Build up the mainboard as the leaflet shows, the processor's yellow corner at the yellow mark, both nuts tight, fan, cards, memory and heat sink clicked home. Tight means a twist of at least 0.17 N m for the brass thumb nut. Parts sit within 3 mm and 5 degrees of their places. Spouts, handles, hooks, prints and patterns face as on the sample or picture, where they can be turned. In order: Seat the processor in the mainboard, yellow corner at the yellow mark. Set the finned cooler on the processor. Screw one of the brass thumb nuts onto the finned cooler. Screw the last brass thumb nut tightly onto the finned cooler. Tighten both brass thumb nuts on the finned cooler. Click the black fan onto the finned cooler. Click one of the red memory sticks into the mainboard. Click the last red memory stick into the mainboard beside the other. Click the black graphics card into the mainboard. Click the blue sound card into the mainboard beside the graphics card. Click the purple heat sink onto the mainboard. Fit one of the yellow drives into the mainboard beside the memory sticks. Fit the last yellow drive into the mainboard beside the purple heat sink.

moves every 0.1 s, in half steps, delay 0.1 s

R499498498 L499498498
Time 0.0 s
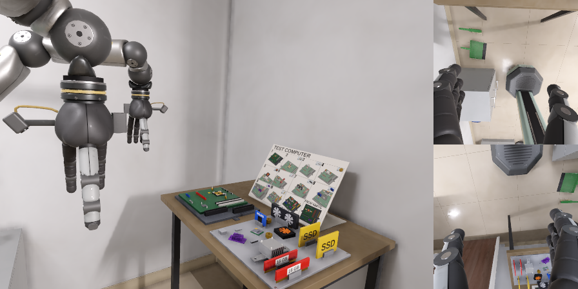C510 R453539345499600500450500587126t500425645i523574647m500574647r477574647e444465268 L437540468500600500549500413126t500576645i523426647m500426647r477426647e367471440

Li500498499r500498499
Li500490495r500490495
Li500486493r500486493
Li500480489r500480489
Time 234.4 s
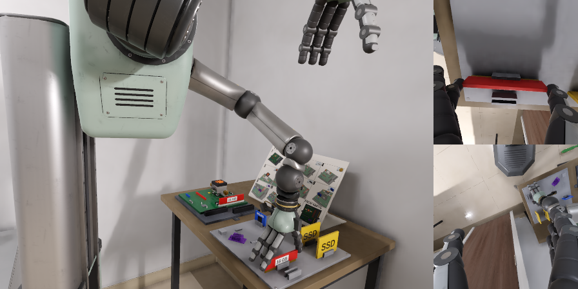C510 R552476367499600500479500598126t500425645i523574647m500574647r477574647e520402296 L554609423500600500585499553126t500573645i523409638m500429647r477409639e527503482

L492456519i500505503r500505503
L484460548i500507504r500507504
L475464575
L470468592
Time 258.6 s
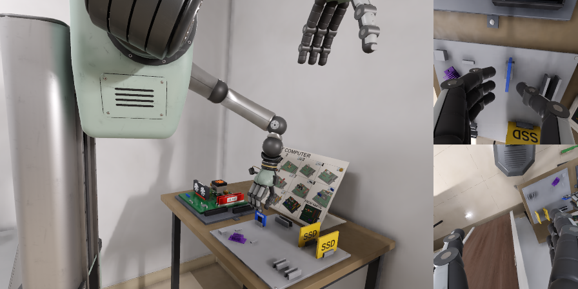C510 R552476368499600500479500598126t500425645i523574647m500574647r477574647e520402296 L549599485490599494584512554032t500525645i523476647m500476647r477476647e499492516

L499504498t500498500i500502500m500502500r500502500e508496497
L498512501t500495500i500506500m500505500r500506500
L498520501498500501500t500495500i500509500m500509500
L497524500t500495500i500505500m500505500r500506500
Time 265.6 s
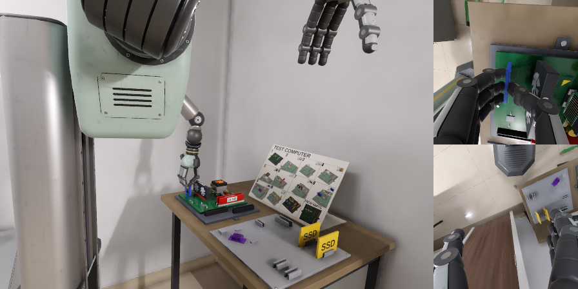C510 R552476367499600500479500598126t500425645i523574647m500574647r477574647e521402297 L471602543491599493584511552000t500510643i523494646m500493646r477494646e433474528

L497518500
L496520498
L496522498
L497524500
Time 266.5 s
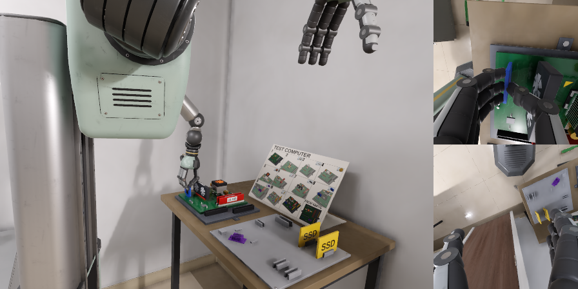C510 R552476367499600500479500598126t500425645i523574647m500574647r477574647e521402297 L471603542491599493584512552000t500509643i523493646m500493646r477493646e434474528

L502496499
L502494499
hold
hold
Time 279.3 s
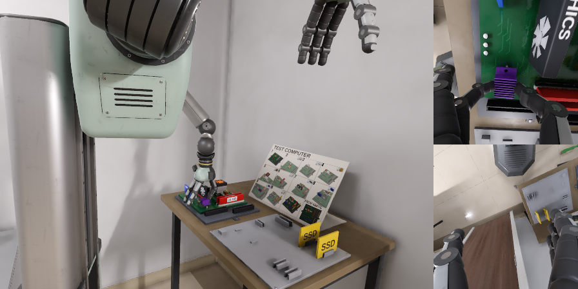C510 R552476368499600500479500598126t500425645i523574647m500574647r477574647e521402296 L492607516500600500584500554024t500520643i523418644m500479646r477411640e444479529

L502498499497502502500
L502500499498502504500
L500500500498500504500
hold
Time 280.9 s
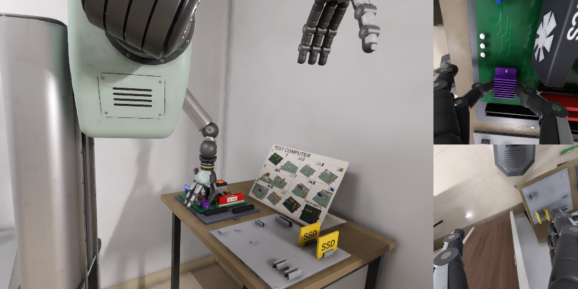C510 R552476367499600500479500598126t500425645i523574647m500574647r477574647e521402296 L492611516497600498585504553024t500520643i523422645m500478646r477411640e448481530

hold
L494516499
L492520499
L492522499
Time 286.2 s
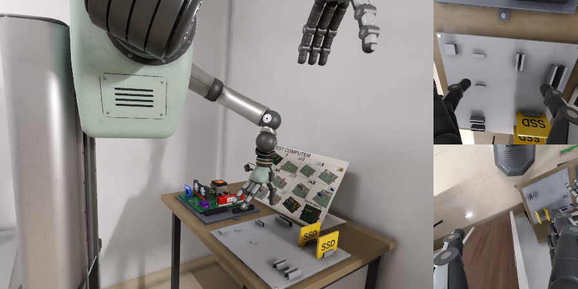C510 R552476368499600500479500598126t500425645i523574647m500574647r477574647e520402296 L549594475497600498585504553108t500564645i523398629m500438647r477402633e501491514

L581490435
L582490436500500497500
L579490439
L579492436502500496500
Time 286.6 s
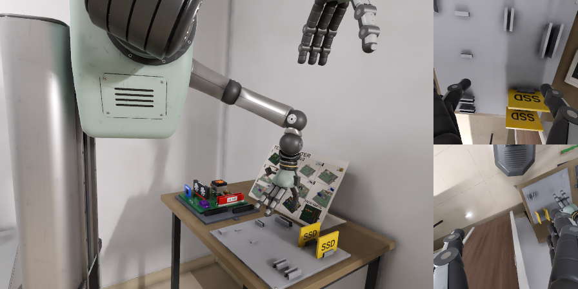C510 R552476367499600500479500598126t500425645i523574647m500574647r477574647e520402296 L568592461497600498585503553108t500564645i523398629m500438647r477402633e518493500

L579494436
L581494437
L576498441502498499500
L568506447
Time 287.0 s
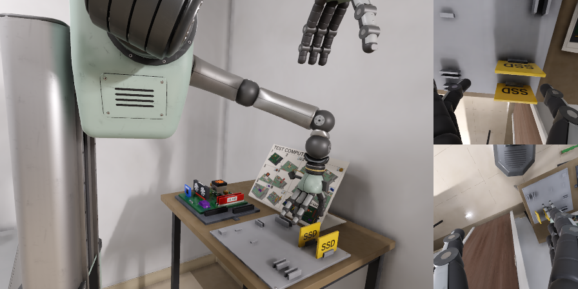C510 R552476367499600500479500598126t500425645i523574647m500574647r477574647e520402296 L586591447498600499585502553108t500564645i523398629m500438647r477402633e531493481

L551514461500500497500
L524520482
L506516495
hold
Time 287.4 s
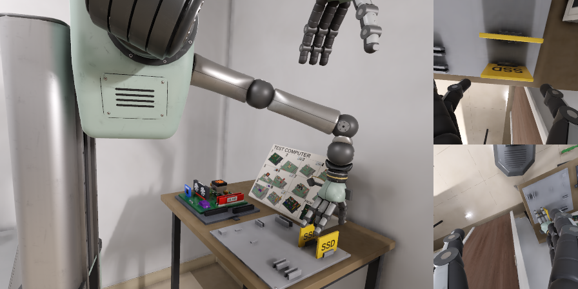C510 R552476367499600500479500598126t500425645i523574647m500574647r477574647e520402296 L596595440499600500584501554108t500564645i523398629m500438647r477402633e535495469

hold
L496498501502500499500
hold
hold
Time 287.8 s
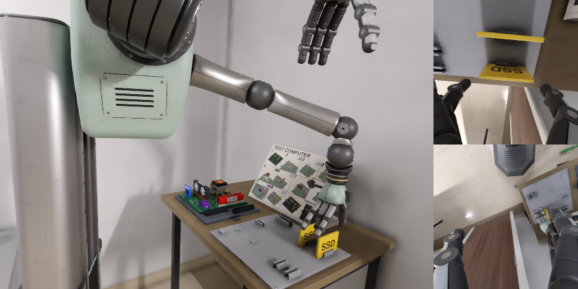C510 R552476367499600500479500598126t500425645i523574647m500574647r477574647e520402296 L595595440500600500584500554108t500564645i523398629m500438647r477402633e535495469

L498502501
L497510502
L496518501
L496524501
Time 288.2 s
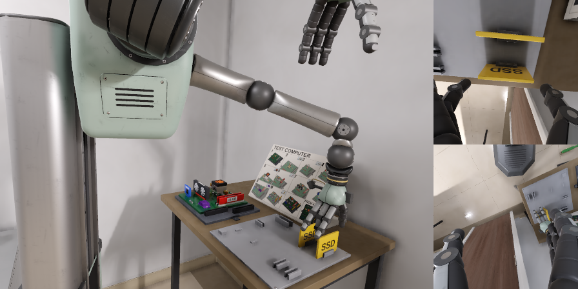C510 R552476367499600500479500598126t500425645i523574647m500574647r477574647e520402296 L595597441499600500584500554108t500564645i523398629m500438647r477402633e535496469

L496524501
L496518501t500499500
L498510501500502497500t500495500m500503500
Lt500494500m500506500
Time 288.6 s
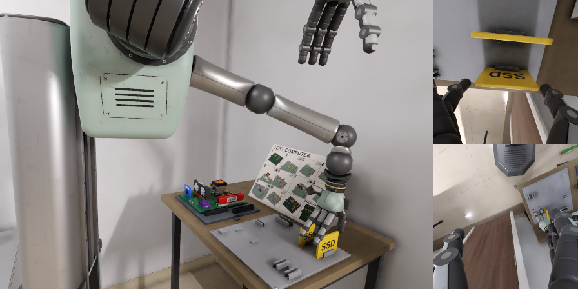C510 R552476367499600500479500598126t500425645i523574647m500574647r477574647e520402296 L595602441500600501584500554108t500563645i523398629m500438647r477402633e535498467

Lt500496500m500509500
Lm500504500
Lt500498500m500499500
Lt500499500m500504500
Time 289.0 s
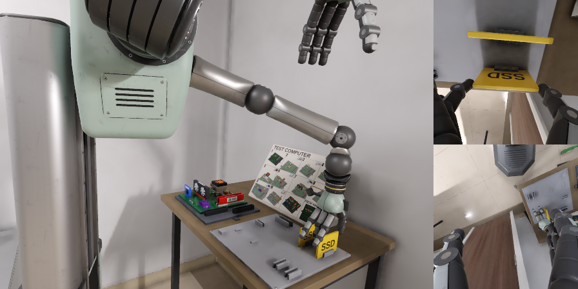C510 R552476367499600500479500598126t500425645i523574647m500574647r477574647e520402296 L596602441501600501585499553099t500559645i523398629m500443647r477402633e534498467

Lt500495501i500505504m500512501r500499499
Lt500491501i500506505m500519500r500502502
Lt500490502i500506505m500517501r500505504
L495498504t500487501i500506505m500518500r500505504
Lt500486501i500506505r500505504
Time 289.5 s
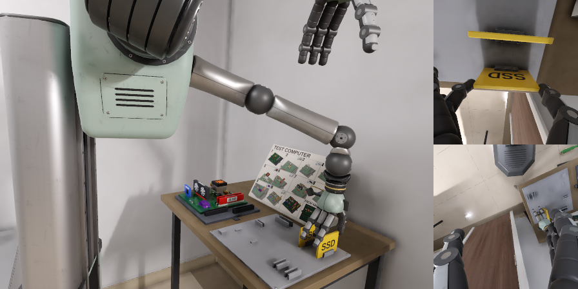C510 R552476367499600500479500598126t500425645i523574647m500574647r477574647e520402296 L595602441501600501585499553095t500559645i523403634m500446647r477405636e534498468

Li500507505r500504503
L496498501t500487501i500507504r500503502
hold
L496494501t500488501i500505503
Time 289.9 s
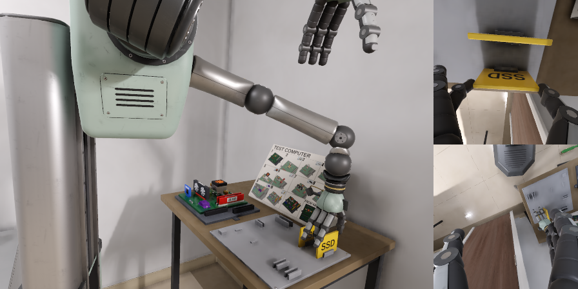C510 R552476367499600500479500598126t500425645i523574647m500574647r477574647e520402296 L595602441501600501585499553094t500558645i523412640m500446647r477410639e534498468

L497484500i500507504r500502501
L497472500
L497458500r500502501
L492446506i500503501r500503502e505468519
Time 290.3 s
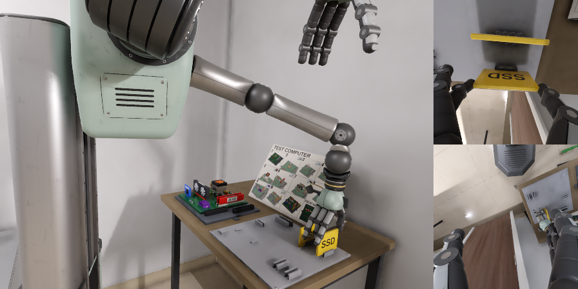C510 R552476367499600500479500598126t500425645i523574647m500574647r477574647e520402296 L595598441501600501585499553095t500558645i523418644m500446647r477413641e534496471

L480434520e495462542
L468426537e486448564
L450440559i500502501r500501500e473446582
L435462573e464452584
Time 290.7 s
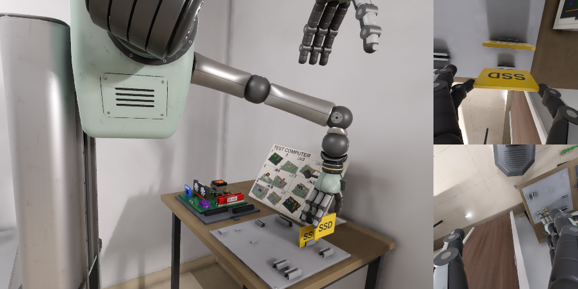C510 R552476367499600500479500598126t500425645i523574647m500574647r477574647e520402296 L591584447501600501585499553095t500558645i523421644m500446647r477415642e531485485

L431480581e451468584
L430492582t500487501m500518500r500503501e446486577
L430502582
L433504580r500505502
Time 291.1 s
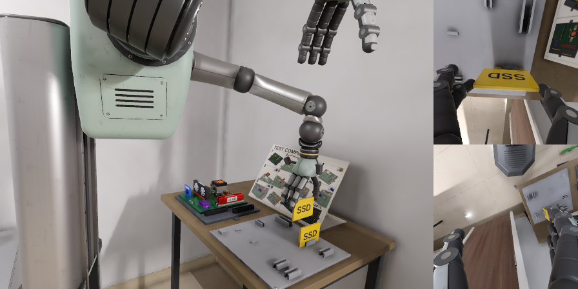C510 R552476367499600500479500598126t500425645i523574647m500574647r477574647e520402296 L576581464501600501585499553095t500558645i523422645m500446647r477417643e517480504

L431504581r500505502
L430504582
L429506581
L430506580
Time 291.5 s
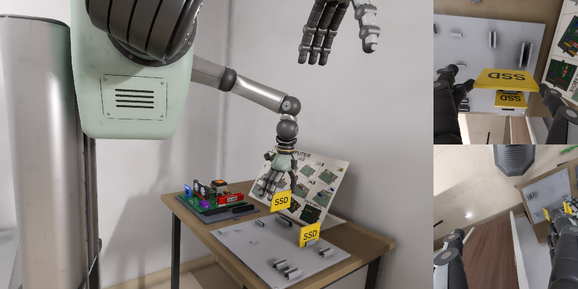C510 R552476367499600500479500598126t500425645i523574647m500574647r477574647e520402296 L561582482501600500585499553095t500558645i523422645m500446647r477422645e501480517

L431506581501498502500e425492540
L435508579e432488533
L433514577e426502529
L434520574
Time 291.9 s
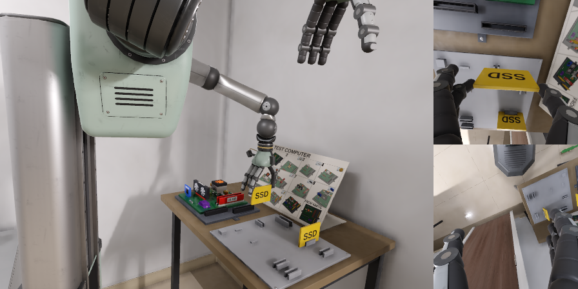C510 R552476368499600500479500598126t500425645i523574647m500574647r477574647e521402296 L546584500500600501584499554095t500558645i523422645m500446647r477422645e483479525

L442530565
L456540552
L475538527
L492526506
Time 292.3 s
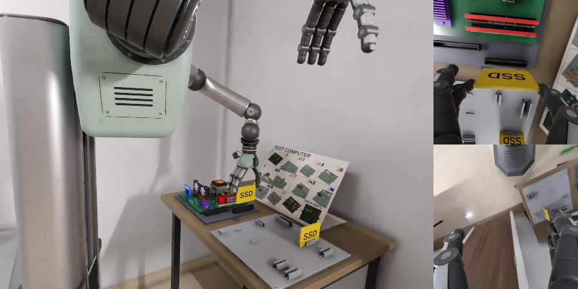C510 R551475368499600500479500598126t500425645i523574647m500574647r477574647e521402296 L535592513500600500584500554095t500558645i523422645m500446647r477422645e474481528

L499514498
hold
hold
hold
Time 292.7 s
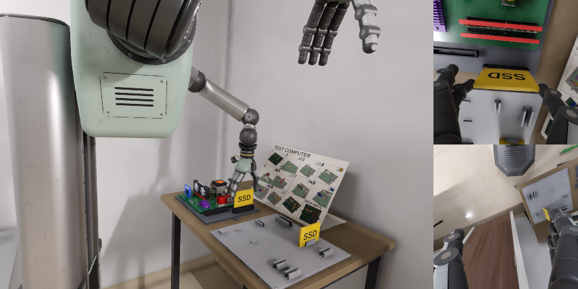C510 R552476367499600500479500598126t500425645i523574647m500574647r477574647e521402296 L535595514500600501584500554095t500558645i523422645m500446647r477422645e475482528

hold
hold
L501496494
hold
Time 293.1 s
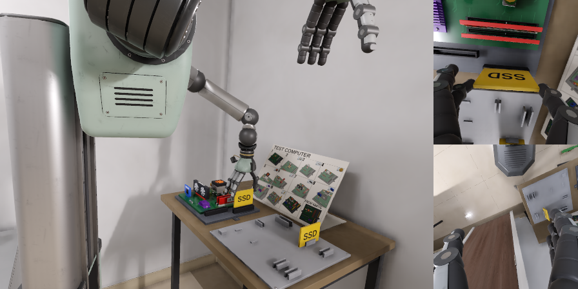C510 R552476368499600500479500598126t500425645i523574647m500574647r477574647e521402296 L534595514500600501584500554095t500558645i523422645m500446647r477422645e475482528

hold
hold
hold
hold
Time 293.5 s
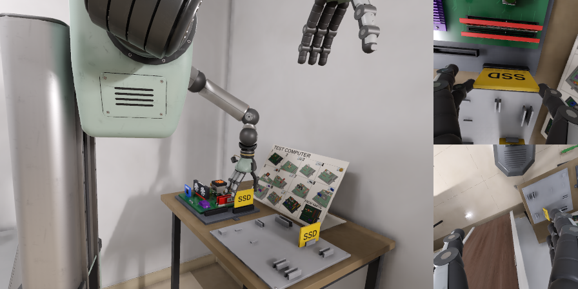C510 R552476368499600500479500598126t500425645i523574647m500574647r477574647e521402296 L535595513500600501584500554095t500558645i523422645m500446647r477422645e475482527

L499500496500502500500
L499504496
L499506496
L499506498
L499506498
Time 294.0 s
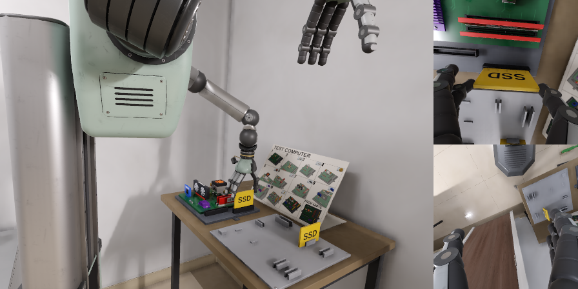C510 R552476368499600500479500598126t500425645i523574647m500574647r477574647e521402296 L535596513500600501585500553095t500558645i523422645m500446647r477422645e476483527

L498506497
L498506497
L499508498
L499508498
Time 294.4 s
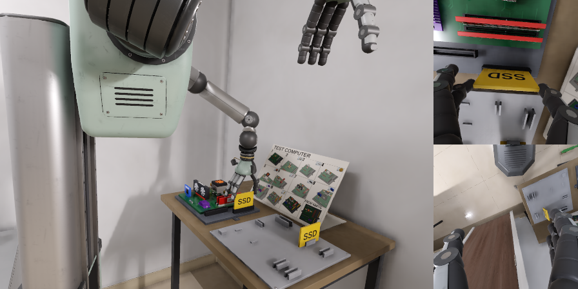C510 R552476368499600500479500598126t500425645i523574647m500574647r477574647e521402296 L535598513500600501585500553095t500558645i523422645m500446647r477422645e476483527

L499506498
L499506498
L499506498
L498506497
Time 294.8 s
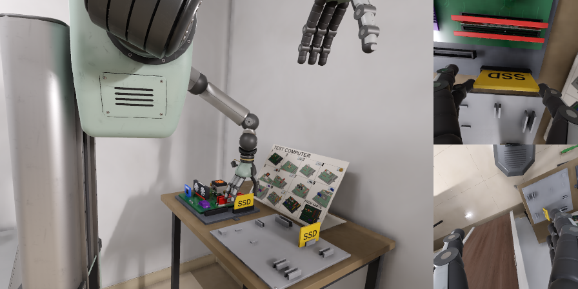C510 R552476368499600500479500598126t500425645i523574647m500574647r477574647e521402296 L535600513500600501585500553095t500558645i523422645m500446647r477422645e477484527

L498504497
hold
hold
L499500498
Lt500488501
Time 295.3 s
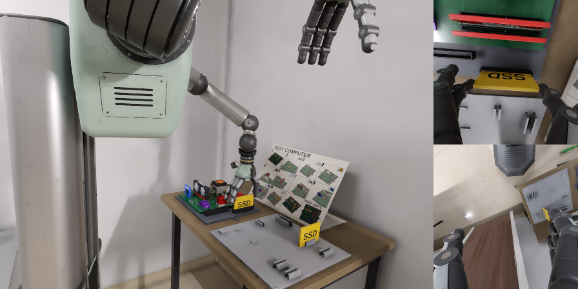C510 R552476368499600500479500598126t500425645i523574647m500574647r477574647e521402296 L535601513500600501585500553096t500559645i523422645m500445647r477422645e477485527

Lt500494501m500508501
Lt500501500m500500501
Lm500499500
Lt500501500
Lt500501500m500500499
Lt500502500m500499500
L498490497t500503500m500498500
L498478497t500502501
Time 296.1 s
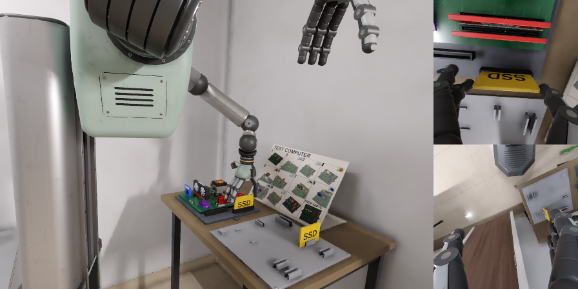C510 R552476368499600500479500598126t500425645i523574647m500574647r477574647e521402296 L535601513500600501585500553100t500561645i523422645m500443647r477422645e477485527

L511468484t500502500i500492496m500497500r500492496
L527464466t500502500i500486492m500495500r500486492
L545468444i500484491r500486492
L562476427i500485490r500487492e574498475
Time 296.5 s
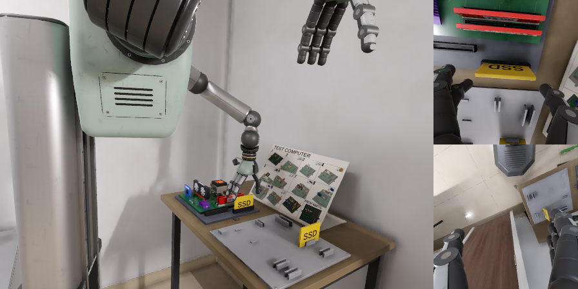C510 R551475368499600500479500598126t500425645i523574647m500574647r477574647e521402296 L539595509500600501585500553107t500564645i523413641m500439647r477414640e481483526

L567484420i500488491r500490494
L570488418r500492494
L567490417i500495496r500494495
L567492417
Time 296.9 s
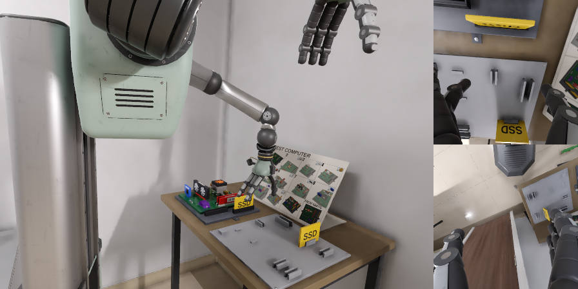C510 R552476367499600500479500598126t500425645i523574647m500574647r477574647e520402296 L554592491500600501585500553109t500565645i523400631m500438647r477401633e499484518

L566492418r500497498
L567492417
L569494416r500496496
L569498416499498498500
